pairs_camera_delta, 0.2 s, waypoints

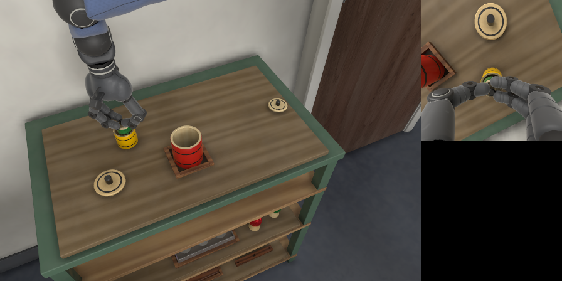R -237 -43 898, 3 65 76, -97 -17 18, 3, tips 0 -14 159, 15 7 159, -15 14 161. Base. Camera 746, -2 -65 -76

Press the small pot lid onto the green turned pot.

position x=+0 y=+9 z=+12 rotation rx=+0.0 ry=-0.1 rz=+0.0 grip=-3 thumb thumb_x=+0 thumb_y=+2 thumb_z=-2 index index_x=+0 index_y=+1 index_z=+0 middle middle_x=+0 middle_y=-4 middle_z=-2 | base forward=+0 left=+0 turn_left=+0.0
